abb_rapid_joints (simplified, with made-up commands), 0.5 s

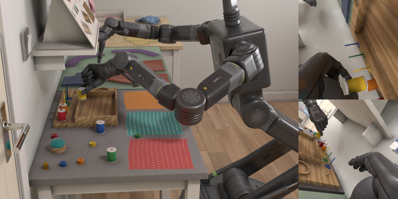R joints 80 54 -55 72 132 -57 -63, 641 -259 909, 27 50 -82, 39 72 57, 96, tips 15 -12 123, 21 106 124, 4 106 125, -13 107 122, -28 104 102. L joints 79 40 -58 99 51 -52 -40, 676 135 895, 78 18 -61, -22 98 0, 14, tips 15 -26 124, 16 -65 125, 7 -45 64, -10 -42 56, -22 -42 51. Torso joints 156. Base. Camera 580 1683 1478, -9 -92 -38, -99 10 0
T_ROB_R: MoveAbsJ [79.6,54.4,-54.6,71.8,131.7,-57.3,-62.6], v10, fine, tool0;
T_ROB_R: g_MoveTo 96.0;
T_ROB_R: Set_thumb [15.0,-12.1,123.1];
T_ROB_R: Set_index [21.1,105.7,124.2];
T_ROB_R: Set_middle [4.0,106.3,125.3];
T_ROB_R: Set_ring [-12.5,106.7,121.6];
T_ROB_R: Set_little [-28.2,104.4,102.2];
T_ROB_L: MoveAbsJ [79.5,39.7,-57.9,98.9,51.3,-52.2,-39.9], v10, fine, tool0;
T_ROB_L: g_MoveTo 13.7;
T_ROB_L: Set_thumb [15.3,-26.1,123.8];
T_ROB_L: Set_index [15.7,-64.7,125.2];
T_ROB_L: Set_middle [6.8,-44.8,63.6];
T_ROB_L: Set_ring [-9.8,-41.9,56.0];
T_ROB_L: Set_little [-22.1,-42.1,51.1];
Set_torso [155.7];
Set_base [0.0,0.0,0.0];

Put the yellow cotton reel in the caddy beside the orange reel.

T_ROB_R: MoveAbsJ [79.3,54.3,-54.6,71.6,131.8,-57.3,-62.8], v10, fine, tool0;
T_ROB_R: Set_thumb [14.9,-12.0,123.1];
T_ROB_L: MoveAbsJ [84.5,27.7,-61.6,80.7,55.8,-46.7,-49.3], v200, fine, tool0;
T_ROB_L: g_MoveTo 0.0;
T_ROB_L: Set_thumb [16.2,-37.1,121.1];
T_ROB_L: Set_index [16.8,-54.1,122.2];
T_ROB_L: Set_middle [6.8,-44.8,63.5];
T_ROB_L: Set_ring [-9.9,-41.4,56.5];
T_ROB_L: Set_little [-21.8,-42.1,51.0];
Set_torso [157.2];
